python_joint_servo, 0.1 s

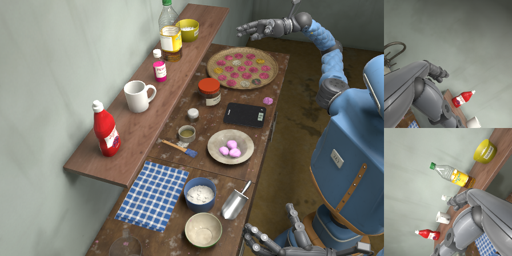R joints 100 130 -44 132 -81 47 -50, 280 -477 654, 86 49 15, 51 -81 -29, 96, tips 17 -13 122, 29 106 124, 6 107 125, -13 40 67. L joints 59 20 3 98 71 -67 74, 584 199 600, 13 -98 13, -99 -13 -1, 96, tips 17 13 122, 29 -106 124, 6 -107 125, -18 -107 121. Torso joints 468. Camera 851 511 1310, -21 -67 -72, -94 35 -5
right.servo_j([1.750, 2.261, -0.768, 2.310, -1.407, 0.822, -0.880])
right.gripper.move(0.096)
right.move_thumb(0.017, -0.013, 0.122)
right.move_index(0.029, 0.106, 0.124)
right.move_middle(0.006, 0.107, 0.125)
right.move_ring(-0.013, 0.040, 0.067)
left.servo_j([1.025, 0.351, 0.053, 1.702, 1.233, -1.164, 1.299])
left.gripper.move(0.096)
left.move_thumb(0.017, 0.013, 0.122)
left.move_index(0.029, -0.106, 0.124)
left.move_middle(0.006, -0.107, 0.125)
left.move_ring(-0.018, -0.107, 0.121)
torso.move(0.468)

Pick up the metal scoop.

right.servo_j([1.739, 2.279, -0.795, 2.325, -1.417, 0.788, -0.880])
left.servo_j([1.002, 0.354, 0.050, 1.700, 1.242, -1.149, 1.284])
torso.move(0.484)
